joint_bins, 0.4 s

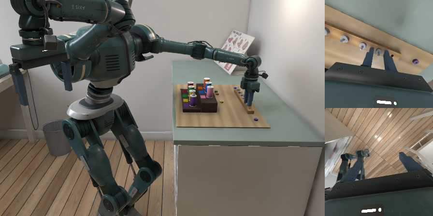R joints 122 -11 84 94 57 98 92, 340 -486 338, 0 0 -100, 0 -100 0, 110. L joints 71 53 -72 59 -101 87 -131, 541 464 40, 0 0 -100, 70 -71 0, 29. Torso joints 373. Base. Camera 934 -822 568, -54 74 -40, 81 59 0

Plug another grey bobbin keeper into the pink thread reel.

128 128 128 128 128 128 128 255 127 127 128 127 128 127 128 25 128 128 128 128
